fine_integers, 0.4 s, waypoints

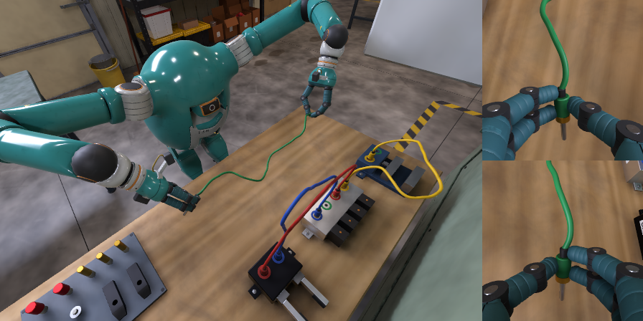R 457 -291 106, 28 50 -82, 95 -5 29, 8, tips 0 -12 144, 12 12 146, -12 13 146. L 473 218 114, 13 -44 -89, -99 -12 -8, 7, tips 0 12 145, 12 -12 146, -12 -12 147. Base. Camera 787 -375 586, -52 42 -75, 68 73 -6
45749,-29129,10616,-19880,-20446,-8729,769,0,-1222,14438,1152,1241,14587,-1151,1273,14635,47283,21847,11439,20973,-19054,5861,723,0,1231,14493,1152,-1179,14599,-1151,-1226,14705,0,0,0

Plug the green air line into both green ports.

50080,-23593,13349,-19534,-14666,-12574,0,0,1453,12858,1151,-850,13593,-1152,-1020,13540,52084,23236,14132,20691,-15377,10800,0,0,-1779,12673,1152,994,13528,-1152,1374,13388,12,6,1
